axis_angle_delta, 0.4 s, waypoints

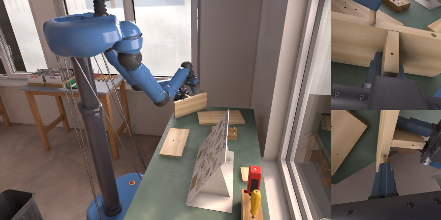R 613 57 961, 36 15 -92, -38 92 -1, 0. L 577 80 869, 6 -91 -42, -100 -7 0, 19. Base. Camera -265 -1304 1648, 38 81 -46, 89 -45 -6

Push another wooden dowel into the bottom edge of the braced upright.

right position: 0.0 0.0 -2.4; rotation: 0.59 -0.55 -0.59 0.8; gripper: 0.0
left position: 0.1 -0.1 0.0; rotation: 0.49 -0.72 -0.50 0.8; gripper: 0.0
base: 0.0 0.0 0.1
